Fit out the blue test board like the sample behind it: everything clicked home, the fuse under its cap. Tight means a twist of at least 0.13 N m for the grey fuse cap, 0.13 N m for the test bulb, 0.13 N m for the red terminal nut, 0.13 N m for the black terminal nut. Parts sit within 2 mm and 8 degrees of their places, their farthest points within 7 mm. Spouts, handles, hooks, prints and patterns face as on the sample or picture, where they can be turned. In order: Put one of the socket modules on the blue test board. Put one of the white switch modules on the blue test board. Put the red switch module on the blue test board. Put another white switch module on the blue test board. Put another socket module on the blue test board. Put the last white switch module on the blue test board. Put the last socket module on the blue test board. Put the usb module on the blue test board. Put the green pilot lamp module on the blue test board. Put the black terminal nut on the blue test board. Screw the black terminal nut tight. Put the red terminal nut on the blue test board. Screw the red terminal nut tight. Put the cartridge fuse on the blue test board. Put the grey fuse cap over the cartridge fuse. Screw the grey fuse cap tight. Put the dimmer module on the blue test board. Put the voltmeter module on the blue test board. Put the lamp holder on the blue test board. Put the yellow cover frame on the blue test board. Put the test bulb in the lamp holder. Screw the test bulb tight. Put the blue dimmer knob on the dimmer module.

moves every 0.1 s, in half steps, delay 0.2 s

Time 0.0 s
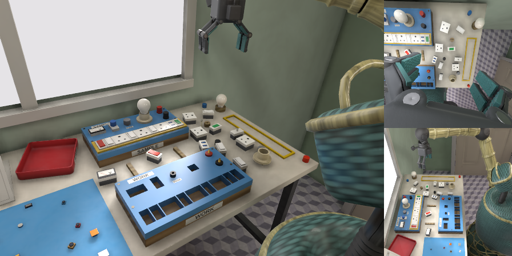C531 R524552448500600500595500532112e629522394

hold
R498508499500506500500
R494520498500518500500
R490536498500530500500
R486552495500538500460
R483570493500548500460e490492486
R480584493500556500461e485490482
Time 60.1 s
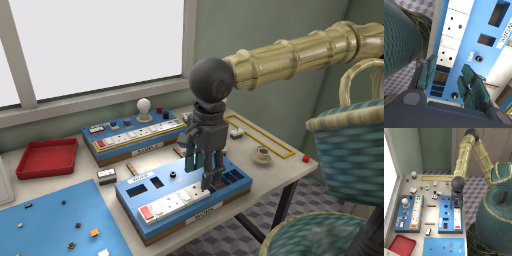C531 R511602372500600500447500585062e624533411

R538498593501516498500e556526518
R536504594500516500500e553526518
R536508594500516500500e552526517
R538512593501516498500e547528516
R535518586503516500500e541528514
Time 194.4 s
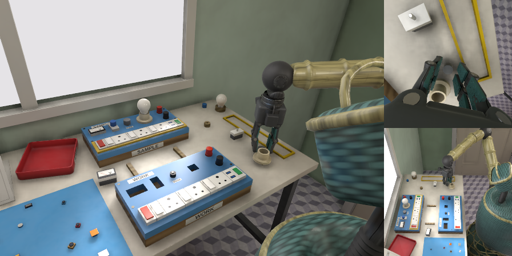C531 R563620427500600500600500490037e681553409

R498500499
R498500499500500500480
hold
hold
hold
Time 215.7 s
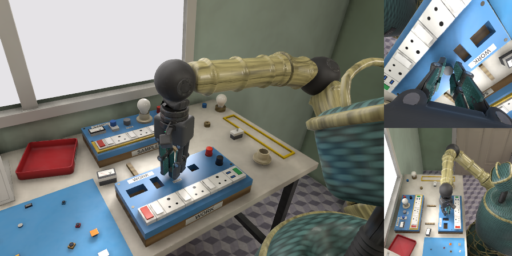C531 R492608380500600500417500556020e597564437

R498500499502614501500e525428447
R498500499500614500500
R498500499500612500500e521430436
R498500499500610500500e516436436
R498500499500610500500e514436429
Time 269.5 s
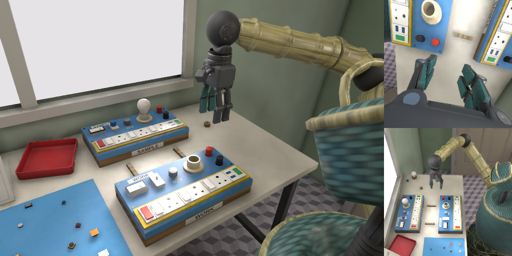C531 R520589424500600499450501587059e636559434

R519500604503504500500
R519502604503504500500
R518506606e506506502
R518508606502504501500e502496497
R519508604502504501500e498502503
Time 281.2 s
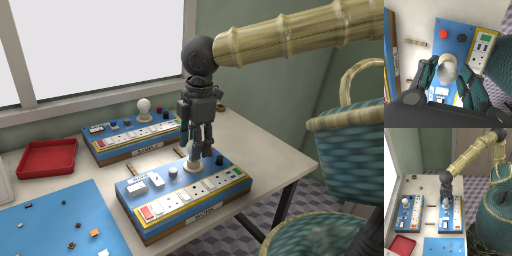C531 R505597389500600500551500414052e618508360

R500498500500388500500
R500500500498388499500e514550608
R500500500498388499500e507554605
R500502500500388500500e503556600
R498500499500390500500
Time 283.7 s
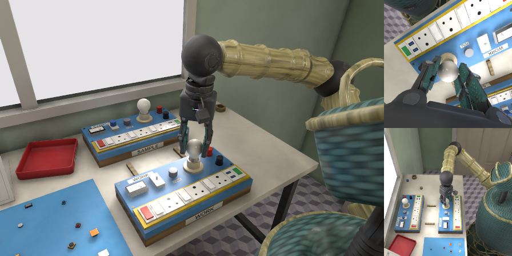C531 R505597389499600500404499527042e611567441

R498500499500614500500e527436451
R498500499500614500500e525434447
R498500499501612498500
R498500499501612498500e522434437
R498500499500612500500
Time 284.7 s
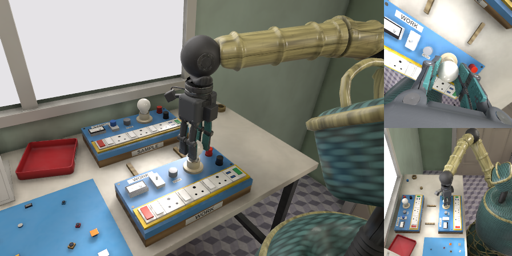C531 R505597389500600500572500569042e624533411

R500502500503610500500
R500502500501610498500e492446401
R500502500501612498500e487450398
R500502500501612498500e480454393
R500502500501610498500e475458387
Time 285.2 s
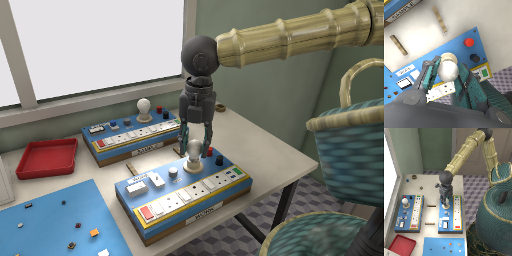C531 R505598389500600499596500472042e624518387

R500502500502604497500e471466392
R500500500502566497500
hold
hold
hold
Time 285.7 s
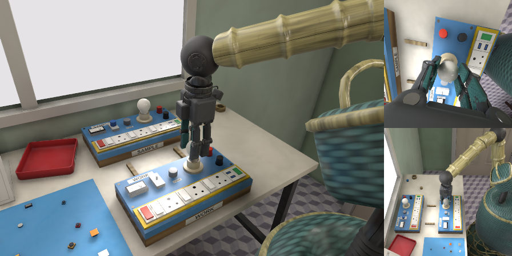C531 R505598389500600500545500411042e619509362

R500500500501500498510
hold
hold
R500500500500498500500
R500500500500474500500
R500500500500432500500e518520572
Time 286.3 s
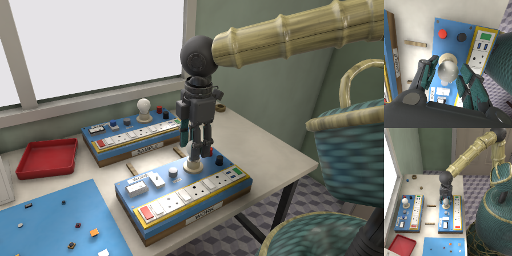C531 R505598389500600500545500411052e618508361

R500500500500402500500
R500502500498392499500e520540610
R500500497498392499500
R499500502498392499500e512550604
R500500500500392500500
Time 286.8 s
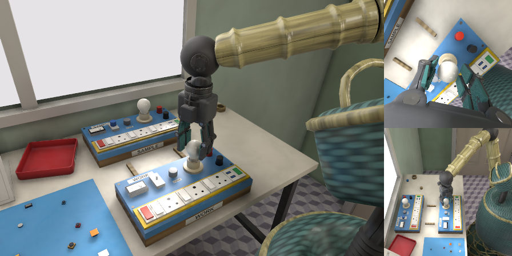C531 R505598389500600500590500456052e623514379

R500502500500392500500e503554593
R500500500498392499500
R500500500498392499500e493560586
R500500500500392500500
R500502500500392500500e487560574
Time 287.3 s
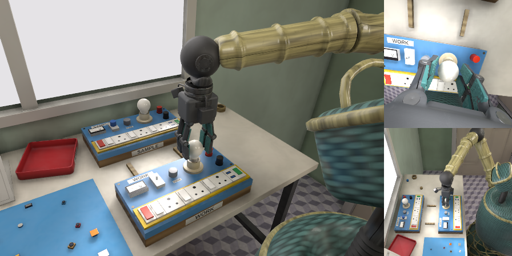C531 R505598389500600500585500553052e624528404

R500500500498392499500
R500502500498392499500e478564565
R500500500500392500500e476566562
R500500500500392500500e475564556
R498500499501392498500e471562551
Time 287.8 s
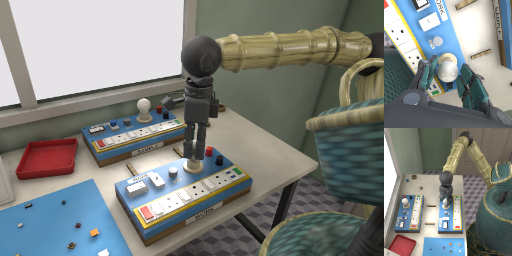C531 R505598389500600500499500600052e621544424

R498502499501392498500
R498502499498416499488e475550536
R501500498498460499500
hold
hold
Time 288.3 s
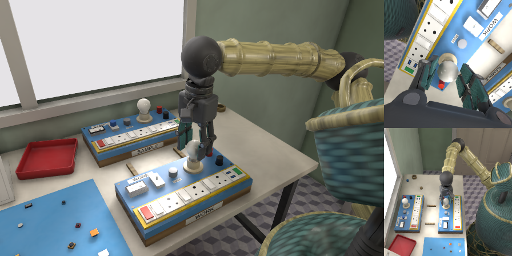C531 R505598389500600500418500558050e614561437

R500500500500526500500
R498500499500568500500e518460471
R500500497502598501500e524444458
R500500500502610501500
R498500499500610500500e525434444
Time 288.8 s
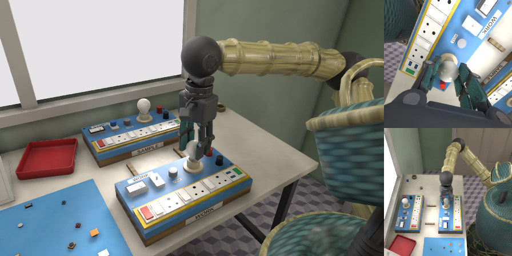C531 R505598389500600500430500572042e616558435

R498500499501610498500e522438442
R498500499501608498500e518438437
R498500499503608500500e517438434
R498500499502610501500
R498502499502610501500e511438425
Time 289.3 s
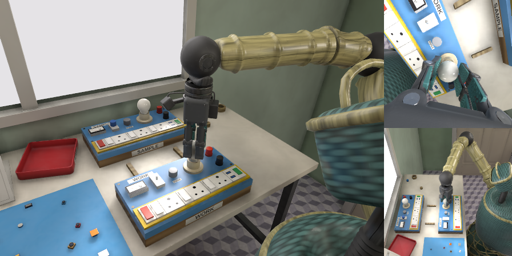C531 R505598389500600500524500597042e622541420

R498502499503608500500
R497500500501608498500e503444416
R498502499500608500500
R500502500501608498500e494448408
R498502499503608500500e489450404
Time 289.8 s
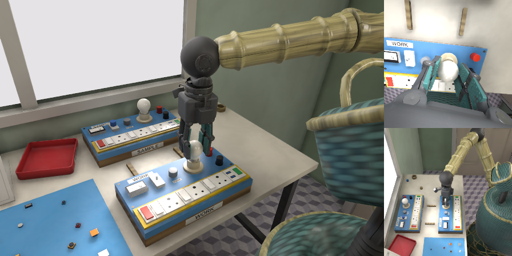C531 R505598389500600499595500530042e624525400

R500502500501608498500
R498502499501608498500e477456393
R500502500501610498500
R500502500501584498500e475474414
R500500500502540497500
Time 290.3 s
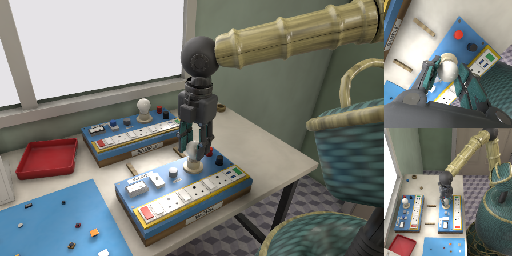C531 R505598389499600499576500435042e622512373

R500500500501510498500
hold
hold
R500500500500498500510
hold
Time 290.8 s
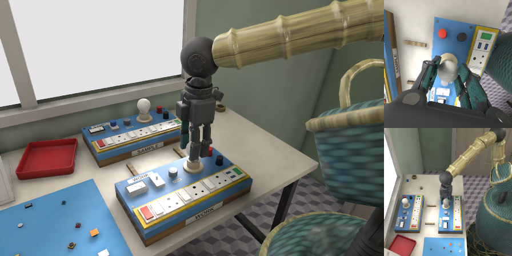C531 R505598389500600500545500411042e618509362

hold
hold
R498500499500474500500
R498500499500430500500e517520573
R500500503500400500500e523534607
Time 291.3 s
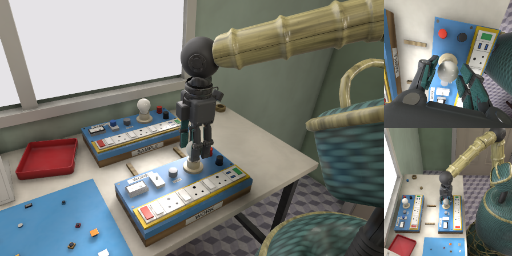C531 R505598389500600500546500411052e619509362

R500500503500390500500
R498500499500388500500e514548605
R500500497500388497500e509554605
R502502501498390499500
R500500500498390499500e500556593
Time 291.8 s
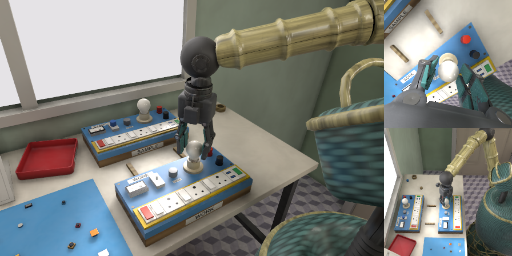C531 R505598389500600500597500477052e624517386

R500500500500390500500
R499502502500390500500e493560583
R501500498498388499500
R500502500498388499500e484564574
R498502499500390500500e482566571
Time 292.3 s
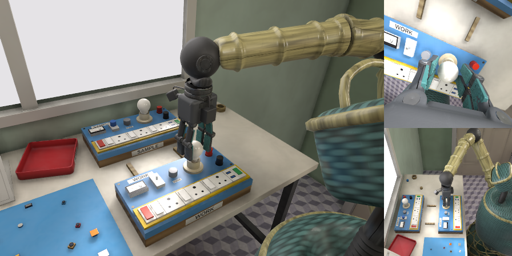C531 R505598389500600501569500573052e624533410

R500500500500390500500
R500500500500388497500e476564559
R501500498500388497500e471568558
R500502500498388499500e471568555
R500500500500388500500e470566550
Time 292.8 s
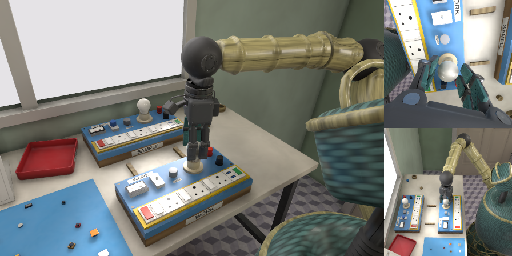C531 R505598389500600500471500596052e619550428

R498502499500390500500e467566543
R498502499501390498500e465566539
R500500500501414498488
R500500500500458500500
hold
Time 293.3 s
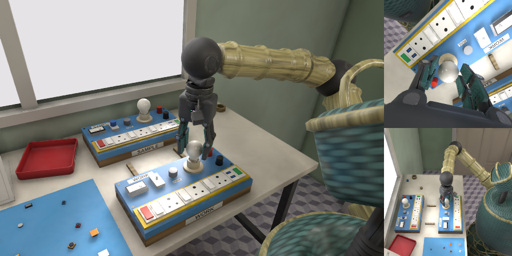C531 R505598389499600500403499523052e610568441

hold
R501502498500526500500e507486493
R501502498500570500500e519462479
R501502498500602500500
R501502498500612500500e533434457
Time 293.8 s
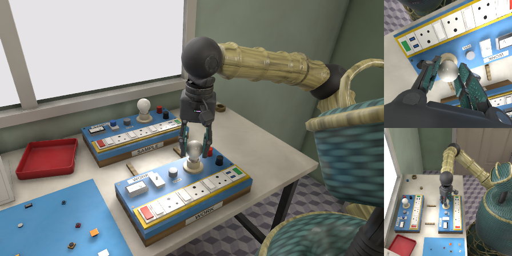C531 R505598389499600500401499512042e610570442

R498502499500614500500
R498502499500614500500e527434451
R498502499500614500500
R498502499500612500500e523434443
R498502499501612498500e518438439
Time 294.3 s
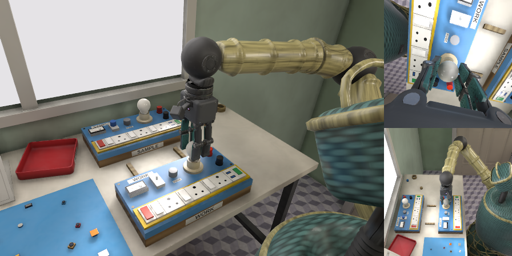C531 R505598389500600500456500590042e618553431

R498502499500614500500e517438434
R498502499502612501500e515436430
R498502499501612498500
R497502500501612498500e508438420
R497502500500612500500
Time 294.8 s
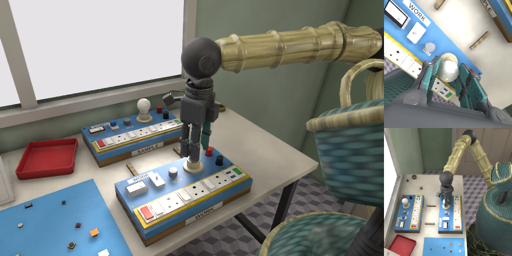C531 R505598389500600500556500583042e623536414

R497502500500610500500e501444412
R498502499503612500500e495446406
R498502499503612500500
R497502500501612498500e485450396
R498502499501612498500
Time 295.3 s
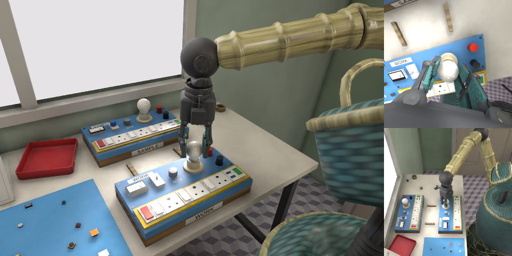C531 R505599389500600499600500493042e624520392

R500502500501610498500e475460389
R500502500501586498500
R500500500501542498500
hold
hold
